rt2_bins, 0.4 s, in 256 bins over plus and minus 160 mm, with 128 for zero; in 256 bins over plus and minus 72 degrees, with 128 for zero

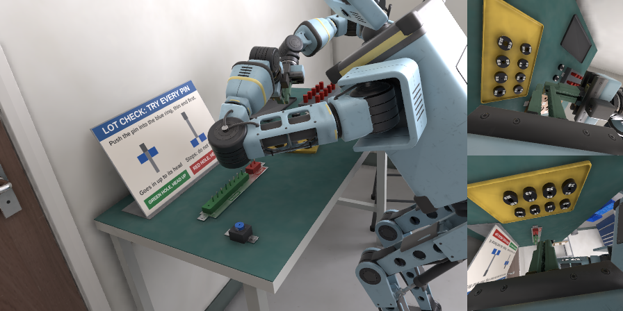R 445 -4 146, -20 74 -65, -96 -27 -1, 3. L 444 25 163, 16 -61 -78, 20 -75 63, 12. Base. Camera -161 1093 575, 56 -71 -44, -82 -55 -16

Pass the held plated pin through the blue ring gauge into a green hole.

0 128 128 128 128 128 128 255 128 128 128 128 128 128 254 128 128 128
